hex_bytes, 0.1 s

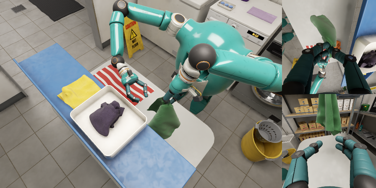R 19 754 479, 54 22 -81, -83 -1 -56, 34, tips 0 -26 146, 12 25 147, -12 25 147. L 118 568 349, -23 97 1, -77 -18 -62, 0, tips 0 5 146, 12 -6 148, -12 -7 146. Base. Camera 1809, 2 83 55, 100 -2 0

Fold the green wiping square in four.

80F80A80A800800800BAE8008008008008008008008008008027FA7FD8047FE77CFFF800800800800800800800800800800800800
